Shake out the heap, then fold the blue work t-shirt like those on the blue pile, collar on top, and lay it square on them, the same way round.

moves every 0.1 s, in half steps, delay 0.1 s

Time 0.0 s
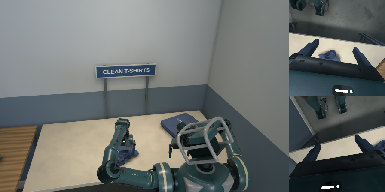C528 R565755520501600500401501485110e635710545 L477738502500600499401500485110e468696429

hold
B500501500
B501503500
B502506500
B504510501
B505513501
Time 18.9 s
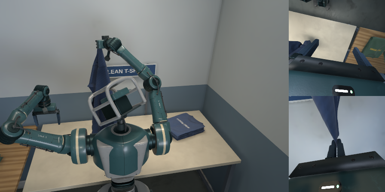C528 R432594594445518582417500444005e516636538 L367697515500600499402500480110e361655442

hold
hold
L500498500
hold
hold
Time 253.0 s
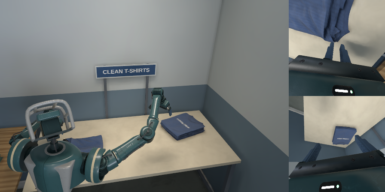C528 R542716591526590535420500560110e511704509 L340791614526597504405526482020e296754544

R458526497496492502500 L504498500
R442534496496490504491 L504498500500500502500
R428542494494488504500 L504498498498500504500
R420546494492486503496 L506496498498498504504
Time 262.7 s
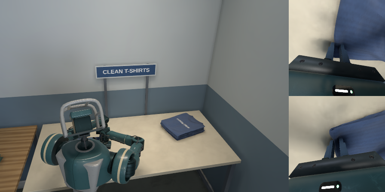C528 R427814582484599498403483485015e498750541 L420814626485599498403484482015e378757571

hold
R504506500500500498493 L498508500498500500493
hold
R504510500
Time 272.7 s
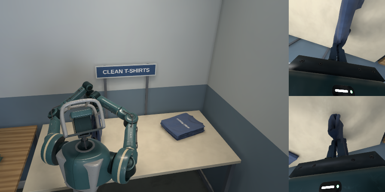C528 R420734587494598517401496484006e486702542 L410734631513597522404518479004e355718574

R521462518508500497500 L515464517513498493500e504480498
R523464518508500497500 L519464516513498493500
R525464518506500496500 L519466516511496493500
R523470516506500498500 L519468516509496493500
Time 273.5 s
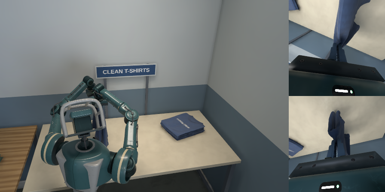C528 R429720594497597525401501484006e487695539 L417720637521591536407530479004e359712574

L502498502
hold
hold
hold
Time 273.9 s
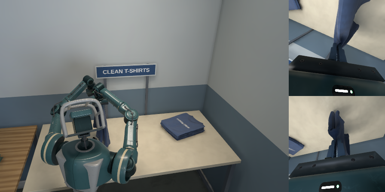C528 R429719595498597526401502484006e486694539 L417719638522590537407531480004e360711574

hold
hold
hold
hold
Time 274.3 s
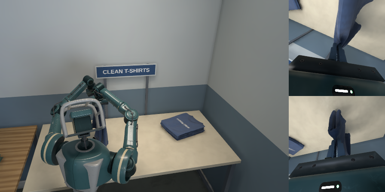C528 R429719594498597526401502484006e486694539 L417720638522590537407531480004e360711574

hold
hold
hold
hold
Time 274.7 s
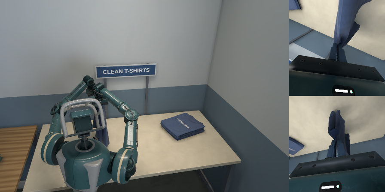C528 R429720594498597526401502484006e486694539 L417720638522590537407531480004e360711574

hold
hold
hold
hold
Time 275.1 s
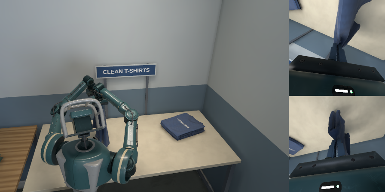C528 R429720594498597526401502484006e486694539 L417720638522590537407531480004e360711574

hold
hold
hold
R506498504 L504498504502498498500
R511494511502500498500 L507496511504498496500
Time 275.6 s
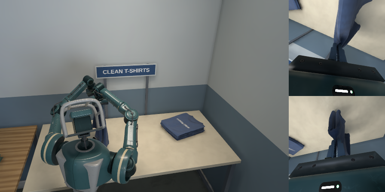C528 R429719595498597526401502484006e486694539 L417720638522590537407531480004e360711574

R517492515506500498500 L513492515506498494500
R521490520506500496500 L517490519510498495500
R526490526506500496500 L520488524513496493500
R530488528508498497500 L524488528513496491500
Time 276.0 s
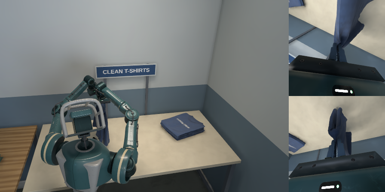C528 R433718598500596529401505484006e487694538 L420718642525587542409536480004e361711575

R532488531510500497500 L524488530513496491500
R532488531510500495500 L524488530515496491500
R532488531508500495500 L524488528515496491500
R530488530508500497500 L524488528515498491500
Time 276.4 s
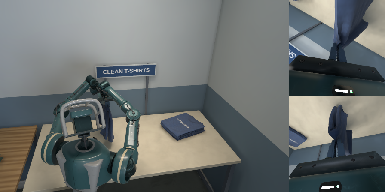C528 R440715605503593536402509484006e489693538 L426715648529581551412543481004e364711575

R532488531508500497500 L526488530515496491500
R532490531508500495500 L526490528515496489500
R530490528510500495500 L524492528515496491500
R530492528510500497500 L524492530513496491500
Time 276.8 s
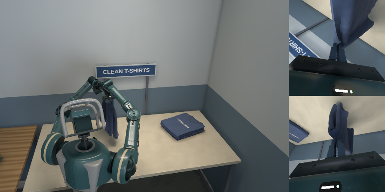C528 R447713612506591541402513485006e490692538 L431713654533573560416551484004e367712576

R532492531508500497500 L526494530513496491500
R534494531508500495500 L526496528515496491500
R530494530508500495500 L524496528515496491500
R532494529508500497500 L524496528515498491500e512500503
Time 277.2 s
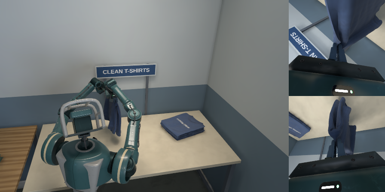C528 R454712618508588547402517485006e491692538 L437712660536565567420558487004e371713576

R532496531510500497500 L524496528513498491500
R532496531510500497500 L524494530513496491500
R532496531508500495500 L526496530515496491500
R532496529508500495500 L526496528515496491500
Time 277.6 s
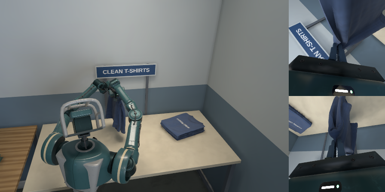C528 R461711625510585552403520487006e493693538 L443711666538556574424564491004e375714577

R530496528508500497500 L524498528513496491500
R532496531508500497500 L526498528513496491500
R534496531508500495500 L526496528515496491500
R532496529508500495500 L524496528515496491500
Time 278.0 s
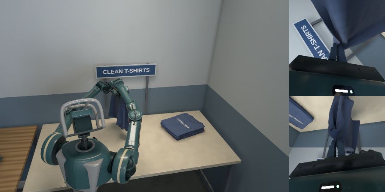C528 R468710632513581557404524488006e493694538 L449711672540546580429570496004e380715577

R532496529508500497500 L526496528515496493500
R532496529508500497500 L526496528513496493500
R528496526508500497500 L524496526513496493500
R524496524508500497500 L518496523511498493500
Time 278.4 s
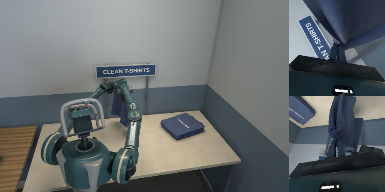C528 R475710638515577562404527489006e492695539 L454710678540536584433574501004e388716576

R519498517506500496500 L513498517508498495500
R513500511 L509498511506498496500
R506498504 L506500506
R502498502502502500500
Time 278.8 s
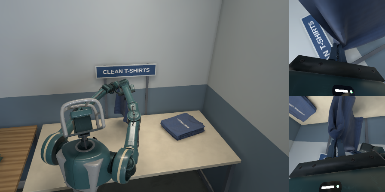C528 R478710642516575564405529489006e491696539 L457710681541530586435576504004e394715574

hold
hold
hold
hold
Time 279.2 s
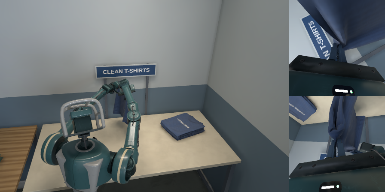C528 R478710642516574565405529490006e491696539 L457710681540530587435576504004e395715574

hold
hold
hold
hold
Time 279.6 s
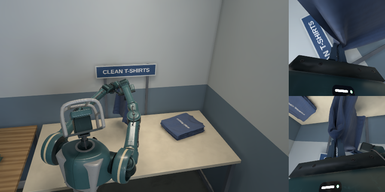C528 R478710642516574565405529490006e491696539 L457710681540530587435576504004e395715574

hold
hold
hold
hold
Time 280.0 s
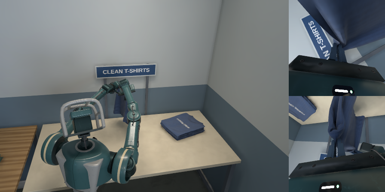C528 R478710642516574565405529490006e491696539 L457710681540530587435576504004e395715574

hold
hold
hold
hold
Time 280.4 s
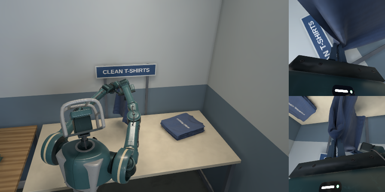C528 R478710642516574565405529490006e491696539 L457710681540530587435576504004e395715574

hold
hold
hold
hold
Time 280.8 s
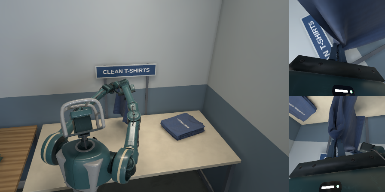C528 R478710642516574565405529490006e491696539 L457710681540530587435576504004e395715574

hold
hold
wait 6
B500499500
B501497500
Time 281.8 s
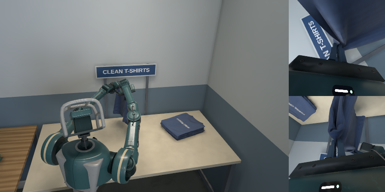C528 R478710642516574565405529490006e491696539 L457710681540530587435576504004e395715574

B503495500
R500500498500500500500 B505493501
B505490501
B506488501
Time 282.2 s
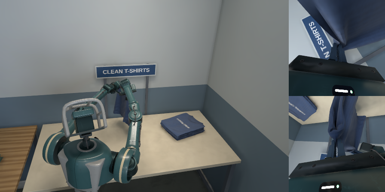C528 R481710643516574565405529490006e493696540 L460710682540530587435576504004e397715575

B507486500
B509484500
B510482501
B511481502
